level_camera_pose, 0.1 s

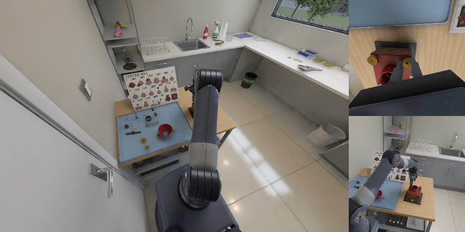R 164 632 692, 0 100 -1, -56 1 83, 24. Base. Camera 747, 0 76 64, 100 0 0
R541658423500600499444501583024 B500500500

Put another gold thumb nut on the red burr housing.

R541658423500600499444501583034
